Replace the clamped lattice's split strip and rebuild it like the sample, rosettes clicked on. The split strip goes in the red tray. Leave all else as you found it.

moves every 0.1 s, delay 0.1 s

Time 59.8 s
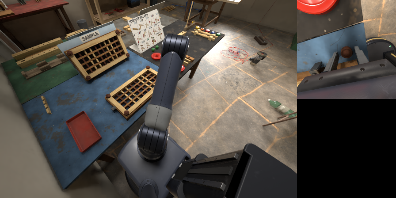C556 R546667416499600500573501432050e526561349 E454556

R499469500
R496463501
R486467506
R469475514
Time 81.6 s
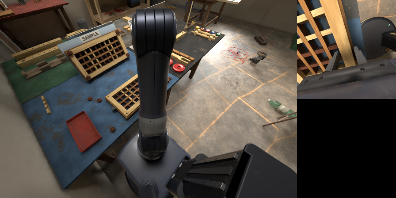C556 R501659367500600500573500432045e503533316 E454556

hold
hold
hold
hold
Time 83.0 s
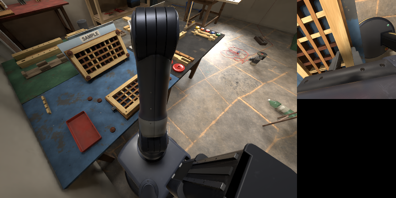C556 R501654367500600500573500432031e503531312 E454556

R473487518
R462493526
R456497530
R456499529
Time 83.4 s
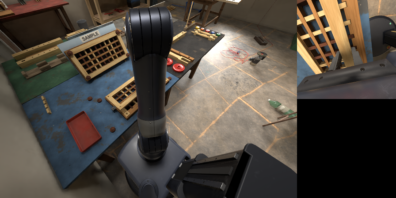C556 R489649375500600500574500432031e499532314 E454556

R455499530
R456499530
R456500530
R457500529
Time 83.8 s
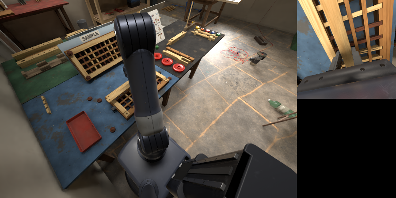C556 R470648388500600500574500432031e490538324 E454556

R456499529
R456499529
R456499530
R456500530
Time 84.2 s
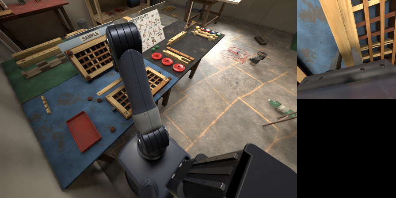C556 R451648401500600500574500432031e481548334 E454556

R456502530
R458505528
R463516525
R470528521
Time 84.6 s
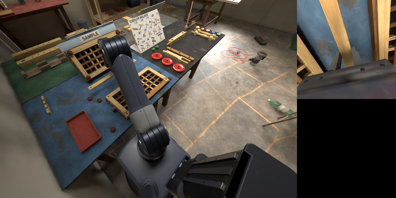C556 R431650414500600500574500432031e470563345 E454556

R482533513
R493532505
R499524501
R501515500
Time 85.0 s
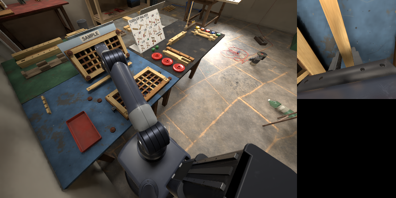C556 R422663420500600500574500432031e463578351 E454556

R501506499
hold
hold
R501500500500500500515
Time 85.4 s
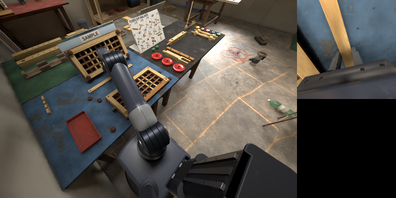C556 R422667421500600500574500432031e463579352 E454556

R501500500500500500514
hold
hold
R500497499
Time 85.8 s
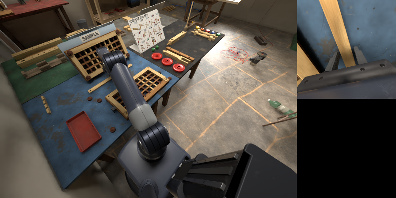C556 R422668421500600500574500432045e463580352 E454556

R500487499
R502475499
R512465495
R523463489
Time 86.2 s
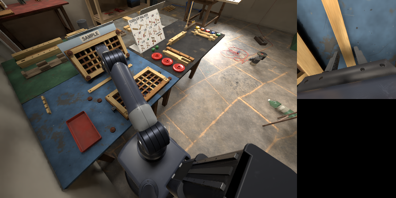C556 R423662420500600500574501432045e463577351 E454556

R536471483
R544485479
R548494477
R549498476
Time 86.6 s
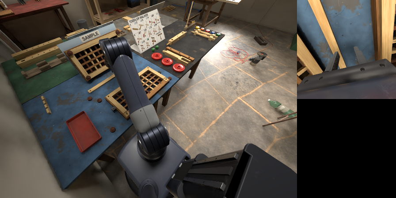C556 R437651414499600500574501432045e473560344 E454556

R549501476500500500500
R548503477
R537511483
R525519488
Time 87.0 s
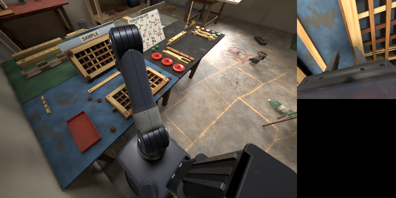C556 R458651404499600501573501432045e484548336 E454556

R512519494
R504514498
R501508499
hold
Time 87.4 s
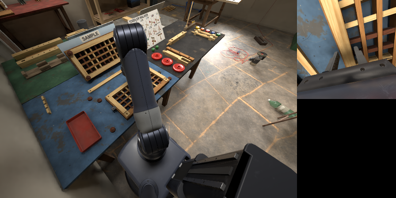C556 R464659401499600501574501432045e486548337 E454556

hold
hold
R500500500500500500472
hold
hold
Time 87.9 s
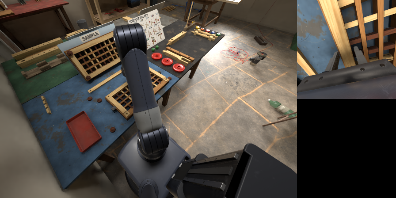C556 R465660401499600501574501432042e486548337 E454556

R500499499
hold
hold
R500493500
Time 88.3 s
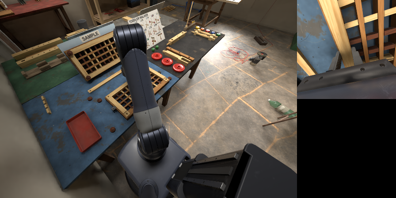C556 R464660401499600500573501432031e486548337 E454556

R501482500
R501480499
R500489499
hold
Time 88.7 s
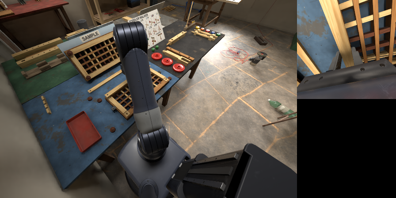C556 R464654401499600501574501432031e487546335 E454556

hold
hold
R494490495500505500500
R484483488500512500500
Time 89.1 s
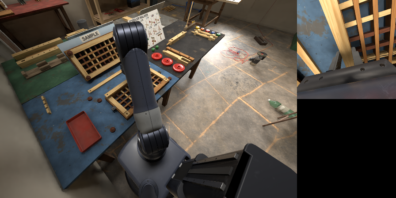C556 R464653400499600500573501431031e486546335 E454556

R470486478500519500500
R458493469500525500500
R453496465500527500500
R452498464500528500500
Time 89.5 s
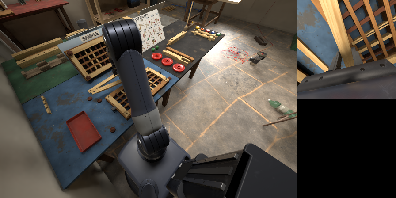C556 R449648390500600501547501412031e482543328 E454556

R451499464500529501500
R451499464500529501500
R451499464500529500500
R451499465500529500500
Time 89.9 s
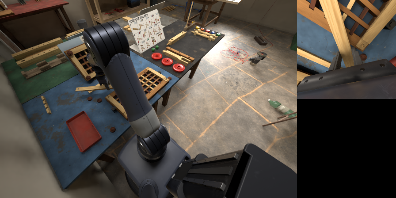C556 R427648374500600501505501400031e473542321 E454556

R451499465500529501500
R451500464499529501500
R451502464499529501500
R454505467500528501500
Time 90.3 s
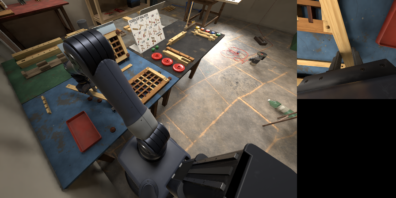C556 R405649359500600500462501408031e462544315 E454556

R463515473500525500500
R475526481500520500500
R488533491500511501500
R497533498
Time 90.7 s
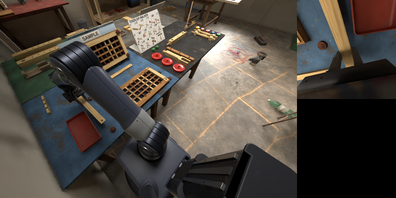C556 R390657348501600500433501426031e452550312 E454556

R501526500
R502516500
R502507500
hold
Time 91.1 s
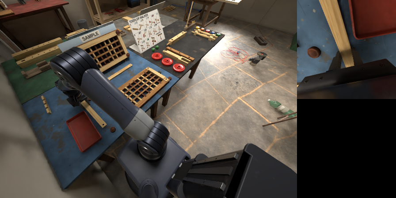C556 R390668348500600500432500426031e447555315 E454556

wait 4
R502499501
hold
hold
hold
